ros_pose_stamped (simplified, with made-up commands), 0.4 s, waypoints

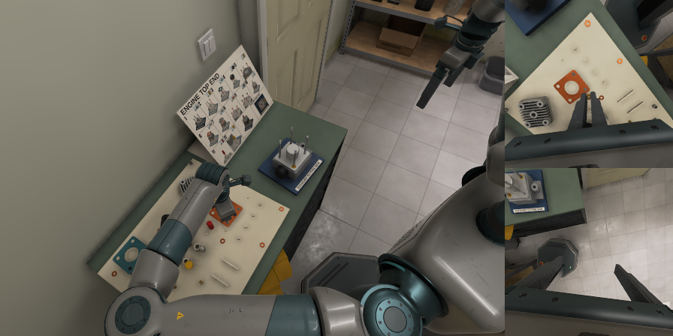R 354 -400 328, 0 0 -100, 0 -100 0, 128. L 529 310 116, 1 0 -100, -97 22 -1, 10. Base. Camera 168 412 988, 44 -27 -86, -62 -78 -6
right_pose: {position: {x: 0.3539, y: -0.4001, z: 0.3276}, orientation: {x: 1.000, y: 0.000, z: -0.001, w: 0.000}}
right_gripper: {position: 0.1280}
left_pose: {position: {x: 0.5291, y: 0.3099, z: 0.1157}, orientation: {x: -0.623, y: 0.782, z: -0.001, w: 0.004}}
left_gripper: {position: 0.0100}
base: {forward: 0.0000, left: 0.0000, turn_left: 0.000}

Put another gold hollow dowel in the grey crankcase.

right_pose: {position: {x: 0.3537, y: -0.4000, z: 0.3277}, orientation: {x: 1.000, y: 0.000, z: -0.001, w: -0.001}}
left_pose: {position: {x: 0.5429, y: 0.1673, z: 0.1885}, orientation: {x: -0.735, y: 0.678, z: -0.001, w: 0.001}}
left_gripper: {position: 0.0000}
base: {forward: 0.0001, left: 0.0002, turn_left: 0.000}
